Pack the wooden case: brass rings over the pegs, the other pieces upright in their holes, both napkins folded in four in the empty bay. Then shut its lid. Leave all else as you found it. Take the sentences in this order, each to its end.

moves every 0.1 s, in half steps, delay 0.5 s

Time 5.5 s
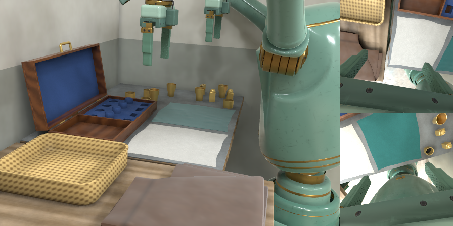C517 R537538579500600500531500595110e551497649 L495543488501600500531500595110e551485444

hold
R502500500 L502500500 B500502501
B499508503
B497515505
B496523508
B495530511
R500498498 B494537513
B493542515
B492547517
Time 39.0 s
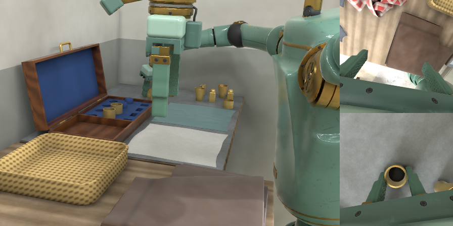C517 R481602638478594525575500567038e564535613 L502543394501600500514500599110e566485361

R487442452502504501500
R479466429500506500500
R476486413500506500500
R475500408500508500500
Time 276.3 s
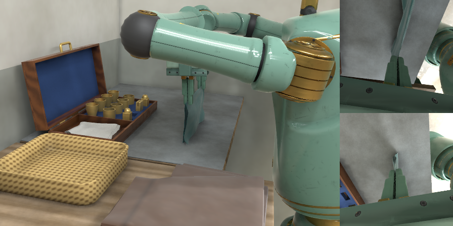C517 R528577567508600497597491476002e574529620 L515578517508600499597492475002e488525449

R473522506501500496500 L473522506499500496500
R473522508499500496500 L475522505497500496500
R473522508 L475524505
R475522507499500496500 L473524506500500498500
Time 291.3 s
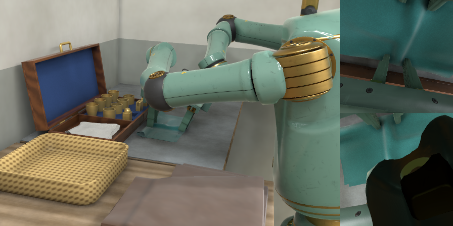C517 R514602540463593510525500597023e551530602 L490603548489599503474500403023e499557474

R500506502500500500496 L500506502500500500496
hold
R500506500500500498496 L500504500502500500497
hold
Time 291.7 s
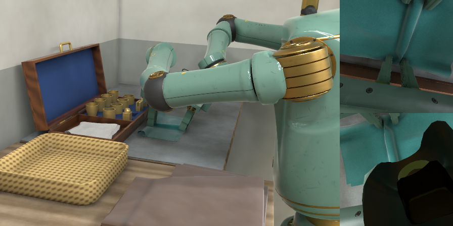C517 R514602540464593509525500597014e552530602 L490603548489599504474501403013e499558474

R500506500500502498495 L500506500
hold
R500504502500500500500
hold
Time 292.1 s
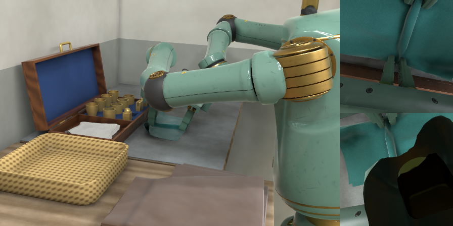C517 R514602540463593509525500597011e552530602 L490603548488599503474500403007e499557474

R500506500
hold
hold
hold
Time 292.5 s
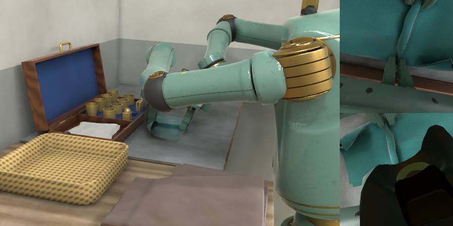C517 R514602540464593510526500597010e552530602 L490603548488599504474501403007e498558474

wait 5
L500504500
hold
hold
hold
L500506500
R502504500
hold
R500506502
hold
L500504500
hold
L500506500
hold
hold
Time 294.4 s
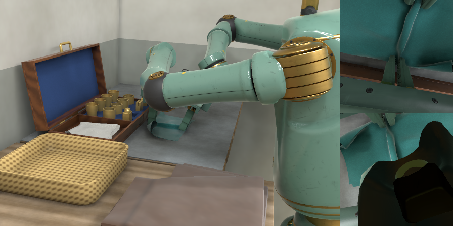C517 R514602540463593509525500597010e552530602 L490603548489599504474501403007e498558474

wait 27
R500502500 L500500502
R500498500 L500496502
R502490500 L502490500
R502482500 L502484500498500500490
R502476500 L502476500
R502472500 L502472500
R502468500 L502468500500498502500
R502464500 L502462500
R504462497 L500460500
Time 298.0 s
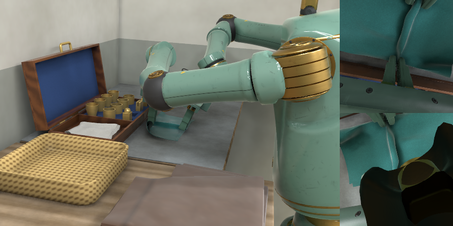C517 R514601540464593509525500597010e552529602 L490602548489599504474501403004e498556474

R502462498 L500462500
R502462498 L500462498
R502462498 L502460498
R504462497 L502460498498500502500
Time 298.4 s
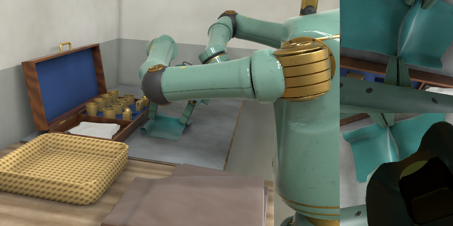C517 R514595541464593509525500597010e553525603 L490596548488599503475500403002e497552475

R502460498500498502500 L500462498
R502462498 L500462500
R501462496498500500500 L500462498
R501462496 L500462498498498500500
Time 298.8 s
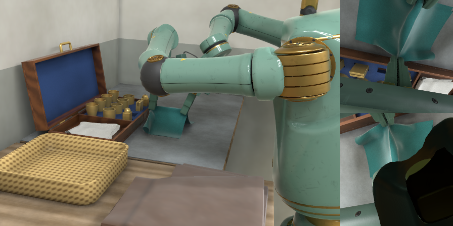C517 R514587540464593509526500597010e554520603 L490588548488599503475500403002e496546475

R501462496498500500500 L499462496
R501462494 L499462494
R498462490 L496462491
R497464486498498500500 L495464487498500502500
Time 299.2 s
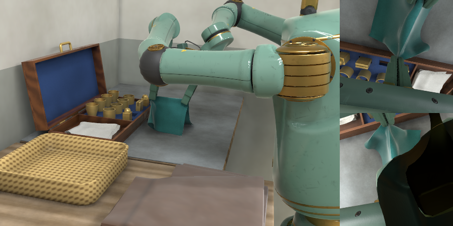C517 R514580540463592509525500597010e556515603 L490580547487599502475499403002e496540475

R497466484 L493466485
R497470484 L493470485
R497474484498500500500 L493474487498500500500
R498480488 L494480489
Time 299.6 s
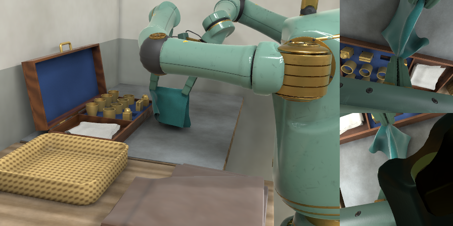C517 R514572539463592508525502597010e557511602 L490572546487599501476498403002e495534475

R498486492 L496486493
L497494495
hold
hold
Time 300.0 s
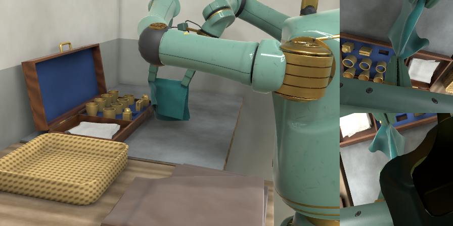C517 R513565536462592507524503597010e557507600 L488565544486599501476497403002e495529473

hold
L500500500
hold
hold
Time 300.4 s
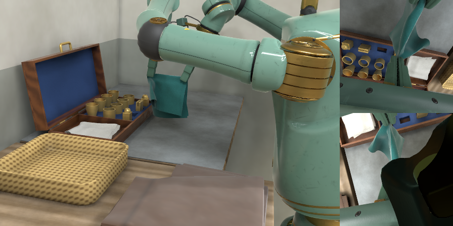C517 R513563535462592506524503597010e556506600 L488563542486599500476496403002e495527472

hold
hold
hold
hold
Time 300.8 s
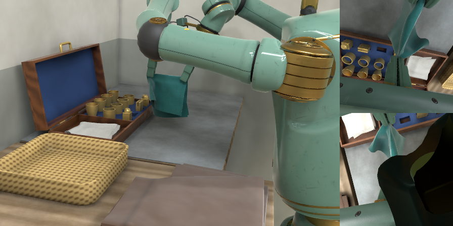C517 R513563535462592506524503597010e556506600 L488563542486599500476496403002e495527472

hold
R501498494 L497500495
R498498488 L494500489
R494500483 L490498480
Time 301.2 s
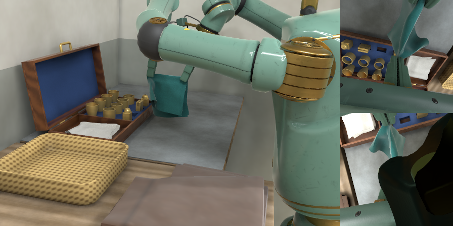C517 R513563535462592506524503597010e556506600 L488563542486599500476496403002e495527472

R491500477 L489498476
R488500472 L485498468
R485500466498500500500 L482500463498498500500
R482500461e473510469 L478498454
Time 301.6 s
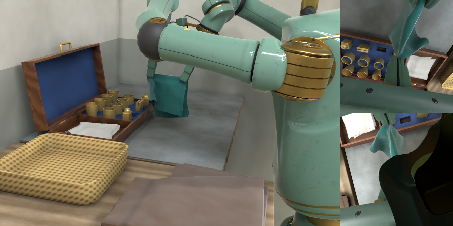C517 R512563534462592506524503597010e556506599 L487563541486599500476496403002e494527471

R480498455 L477498450498500502500
R478498454 L475498448
R474500454 L473498449
R469500458498500500500 L467498452498500500500
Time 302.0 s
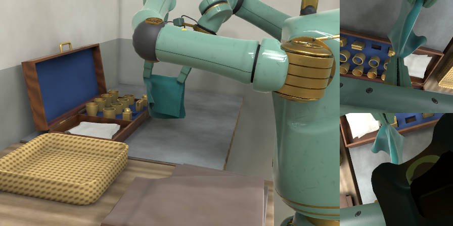C517 R509563528462592506524504597010e552506594 L484563535486599499477496403002e492527466

R465500460 L462500455e493510465
R460500466496500503500 L459500462498500500500e494512473
R455500471 L456500466496500503500e496510480
R452500475 L451500473e498510488
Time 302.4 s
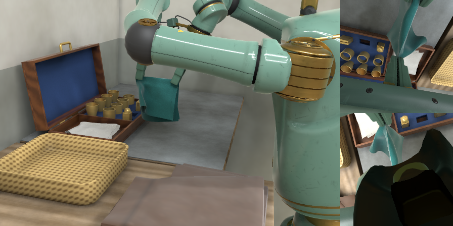C517 R505563519462592506524504597010e546507585 L479562525485599499477496403002e489528456

R448500478498498500500 L448498476
R447500481 L446498479498498502500
R445500481496500503500 L447500481
R445500481 L447502483496500503500
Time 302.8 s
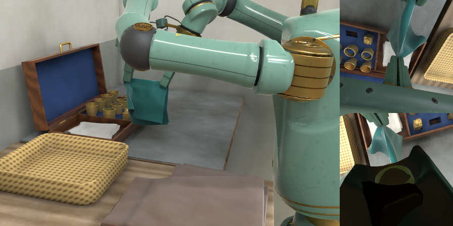C517 R496563512462592504524506597010e542508578 L471562517485599498476494403002e487529450

R445500483 L447500481
R445500483498500502500 L447498481
R447500483 L447500481498500502500
R447500483496500503500 L449502482
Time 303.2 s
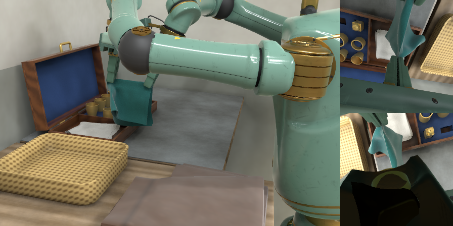C517 R485563508462592503524507597010e539510571 L460562513484599496477493403002e487531449

R445502483 L449502482496500503500
R445504483 L449504480
R447508483498500502500 L451508482
R454510485 L458512484498500502500
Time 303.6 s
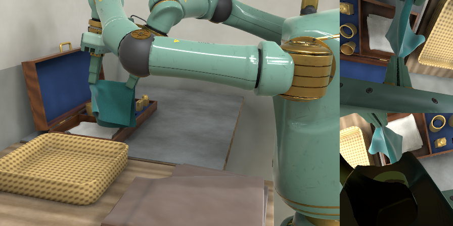C517 R474563504461592502524508597010e536512563 L448562509484599495477491403002e487533451

R463514487496500503500 L465514487496500503500
R474512491 L474512491
R480510494 L482508494498500502500
L491504498
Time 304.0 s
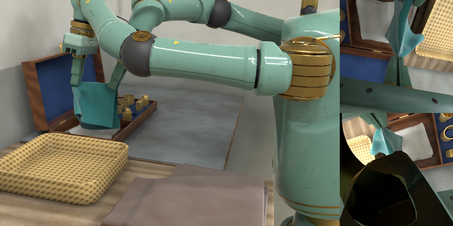C517 R463564501461592500524510597010e534516553 L437563505483598493477490403002e488534455

Le499494496
hold
hold
hold
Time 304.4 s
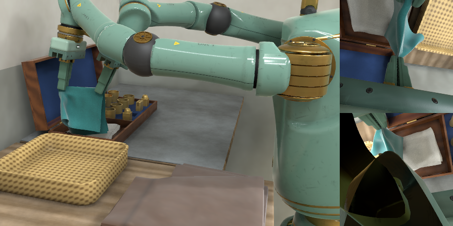C517 R457566498461592498524512596010e534520546 L431566503482598492477488403002e489534458

hold
hold
L502496500
hold
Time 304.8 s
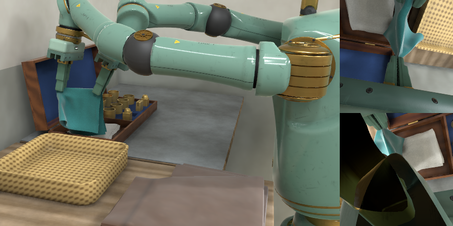C517 R456567498460592498524512596010e534520546 L431566503482598492477488404002e489533457

L500496500
hold
hold
hold
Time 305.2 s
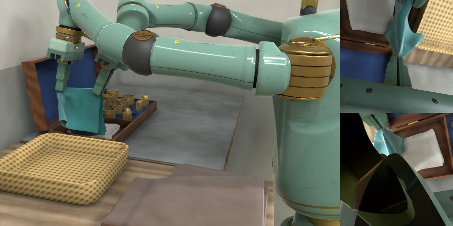C517 R456567498460592499524512596010e534520546 L431566503482598492477488403002e489533457

hold
hold
R500500500500498502500 L502498498500498500500
R500502498498496502500 L501498494500496500500
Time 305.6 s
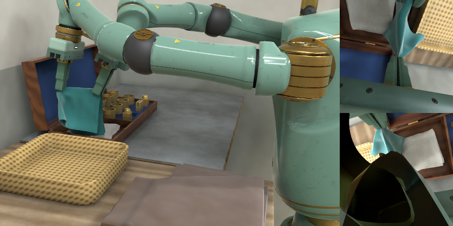C517 R456567498460592499524512596010e534520546 L431565503482598492477488403002e489533458

R502502498498492502500 L499498488498492500500
R502502498498488502500 L499500484498488500500
R502504500498484502500 L500500482498484500500
R502508498498484502500 L500504480498482500500
R502516502498490502500 L499510488
R503522505498498502500 L502516500498498500500
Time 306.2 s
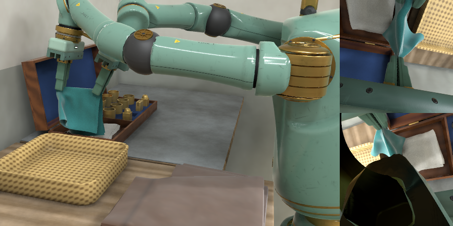C517 R456567498459591497522513597010e533520547 L430565502482598491479488403002e489533457

R504522511498506500500 L505514515498506500500
R507516513498510500500 L507508525498510500500
R507510515498510500500 L508504527498510500500
R508508517498508500500 L510504529498510502500
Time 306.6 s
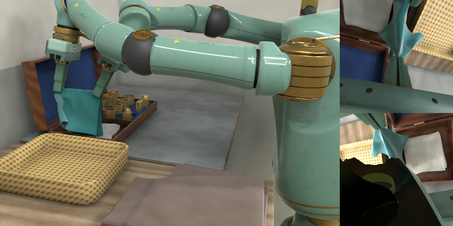C517 R456568498458591492511514598010e533522551 L430566498483598488490486401002e488533455

R506508521500506500500 L508506529498508502500
R506508521500506500500 L508506529
R507508523500506500500e501510524 L508506529500504500500
R509508523500504502500 L508506527500504502500
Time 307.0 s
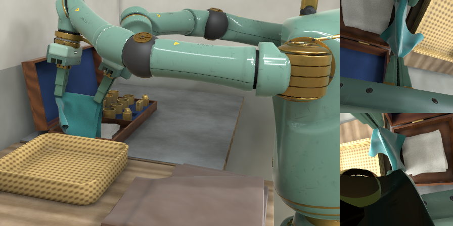C517 R457573500457590493515515598010e533524555 L431569502483598488485485402002e489534459

R506508521 L507506525500504502500
R506506517500502500500 L506506521
R505504513500502500500 L505504515500502502500
R504502509 L504502509
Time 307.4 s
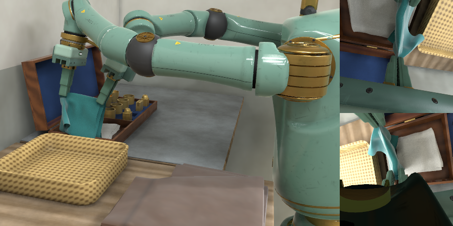C517 R458575504457590494520516597010e533525559 L432570508481597488481484403002e490535463

L503500505
hold
R500498500500502500500
hold
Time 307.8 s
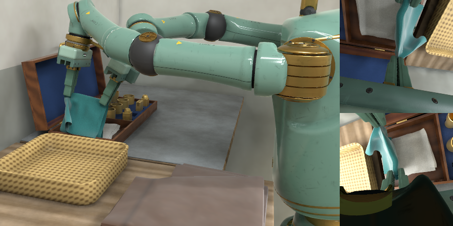C517 R459576509456590495522516596010e534525564 L433572513480597488479484404002e492535467

hold
hold
hold
hold
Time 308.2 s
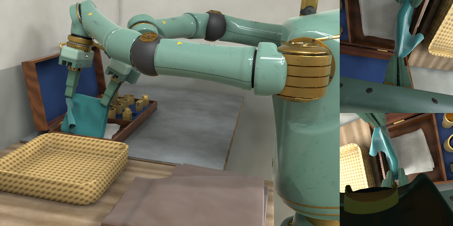C517 R459577509456590495522516596010e534526564 L434572514479597488479484404002e492535467

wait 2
R503500504 L502500502
R503502505500500502500 L503500505
R504504509 L504500509500502502500
R504506511 L504500511
R505506513 L505502513498502502500
R505508515498502500500 L506504517
R506510519498502502500 L506504521499502504500
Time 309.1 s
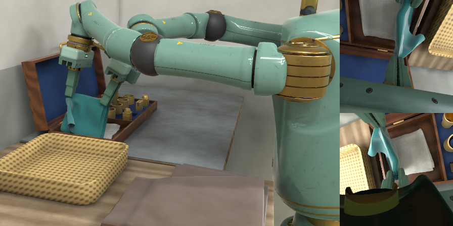C517 R459577510456589496522516596010e534526565 L434572514479597489479484404002e492535468

R506512521 L507506525
R505512523500502502500 L507506525499502504500
R505512523498502502500 L507506525501502504500
R506512521498504502500 L507508523501504506500
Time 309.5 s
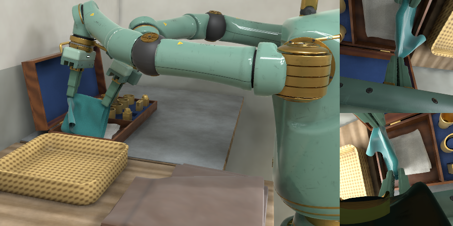C517 R460578512455589496522516596010e534526568 L434573517478597488478483404002e493535470

R506512519501504504500 L507508525501504506500
R506512517503504504500 L507508523501504506500
R505510515 L506506519501504504500
R502508512500502502500 L505504513501504504500
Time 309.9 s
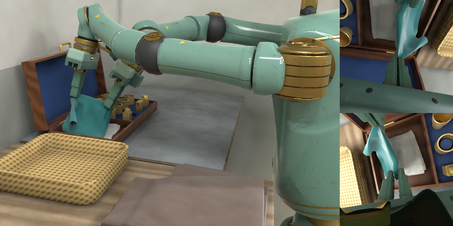C517 R460581517453588496524517596010e536528573 L436574522475596488477482404002e495536474

R504504507500502502500 L504502509
R503502504
hold
hold
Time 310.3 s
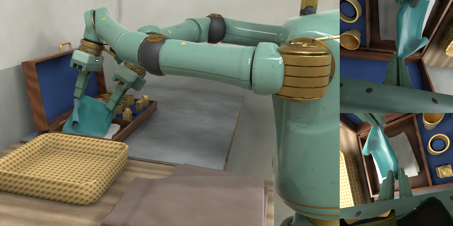C517 R461584521451587497526517595010e537529577 L437577527472595490475482405002e496537476

R502498500
hold
L500500500
R502500500 L500502500
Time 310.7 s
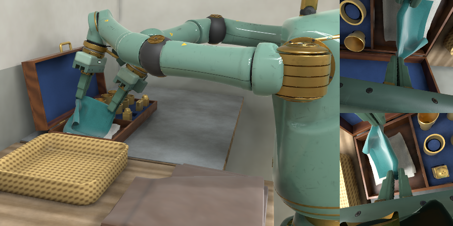C517 R462585523450587498526517595010e537529578 L437577528470595490474482405002e496537476

R502502502 L502504502
R503504504 L503506504500500502500
R503504504500502502500 L501510504
R503506504 L501512504500500502500
R505508505500500502500 L503516505
R506510507500500502500 L504518507501500504500
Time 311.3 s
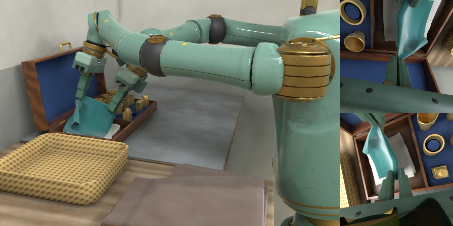C517 R462585523450587498526517595010e537529578 L437578529470595490474482405002e496538476

R504512509501500504500 L502522510
R504512509 L502522508501502504500
R506512507500500502500 L502524508
R504512507500500502500 L501522504500500502500
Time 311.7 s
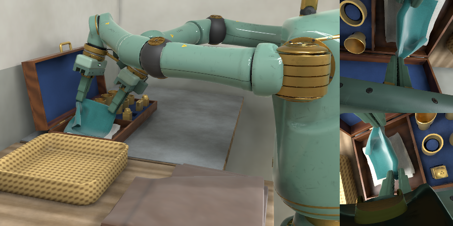C517 R462586523450586499527517595010e537530579 L437580529469595491474482405002e496539477

R504512507500498502500 L501522506500498502500
R504514507500498502500 L501524506501498504500
R504514507500498502500 L503524505501498504500
R503514505500498502500 L502520502500498502500
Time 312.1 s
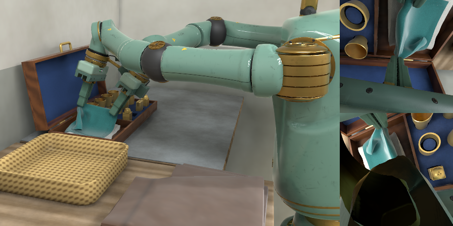C517 R463589525448585499526518595010e538532581 L438585531467594491474482405002e497542477

R503512505 L500516502
R501508504 L500514502500498500500
R500506502 L500510500
L502506500
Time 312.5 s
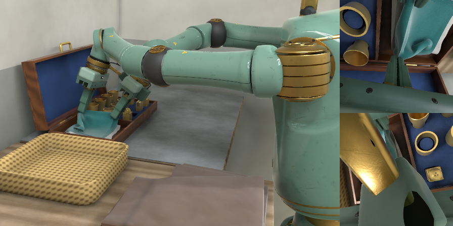C517 R463592527447585498525518595010e539534583 L438590533466594491475482405002e497545478

hold
hold
L500498500
hold
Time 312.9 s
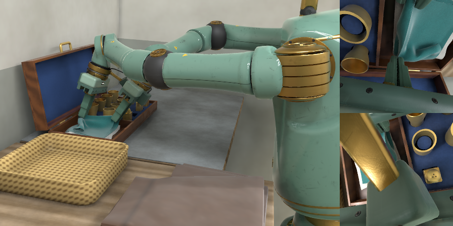C517 R463594528446584498525518595010e539535583 L438594533466594491476482404002e498546479

hold
hold
hold
L500500498
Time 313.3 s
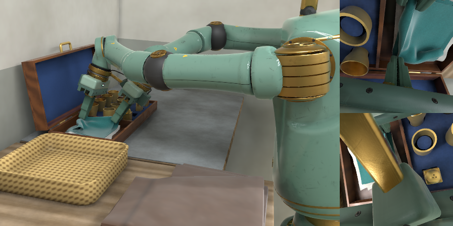C517 R463595528446584498525518595010e539535583 L438594533466594491477482404002e498546479

hold
hold
hold
R502498502500498500510 L500498500500500500510
R500496502500498500516 L500498500500500500518
R500494502 L502496502
R500494502 L502494502
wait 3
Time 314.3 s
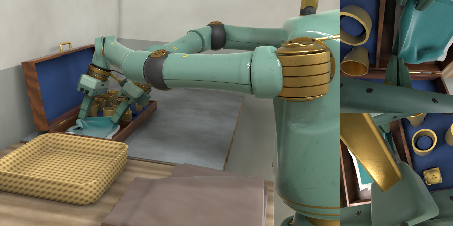C517 R463595528446584498524518596026e539535584 L438594533466594491477482404020e498546479

hold
R504490499502500500500 L502492500
R506482499 L504482499502500500503
R508470500504500499500 L506470499504500499500
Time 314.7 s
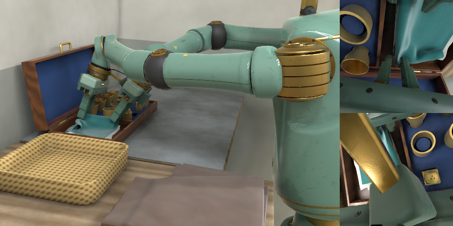C517 R463594529446584498524518596026e539535584 L438594533466594491477482404020e499545479

R510464500506498499503 L508466498506498499500
R516462499506496499500 L509464496506496499500e487486476
R522464495506494499500 L512464487506492499500e484488471
R525466495506490499500 L515466483506490499500e482492465
R529468492508488498500 L518472480507488496500
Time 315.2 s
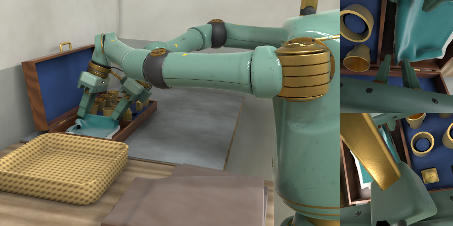C517 R464591529446584499524516596026e539532584 L438591533466594492477483404023e497545478

R527472492506490499500 L516476480505490497500
R523476493506492499500 L515478483505490497500
R518482496504494499500 L512482487504492497500
R514488497502496500500 L509488492
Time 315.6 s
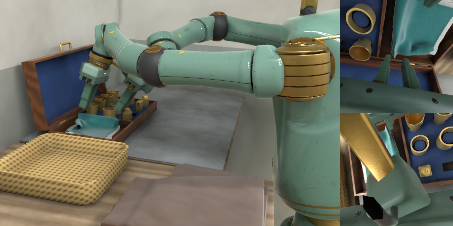C517 R468583528447585500519512597029e540526585 L441584531467594495481488403023e494543472

R508492498502496500500 L505494495502498498500
R504496499
L502498500500500500500
hold
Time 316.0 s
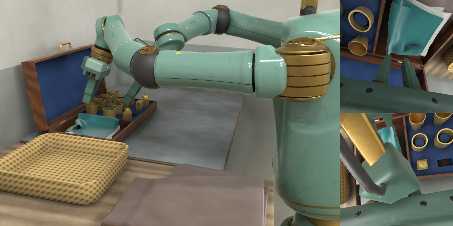C517 R473579527448585501513508599029e542521586 L444580528469595496488492401023e492542466

hold
hold
R513498514500504498504e507502513 L503502493500500500497
R527496529501510496509e513500524 L505506487500498502495
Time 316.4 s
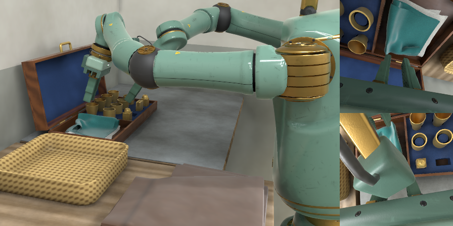C517 R473578527448585500512507599029e542520586 L444579527470595497488493401023e491542465

R541492549501514494500e524488536 L507512476501498504500
R549488559502518491505e531480542 L510516469503500504496
R558488570504520489500 L511516465503500504500
R562488573504522489506 L511516465501498504497
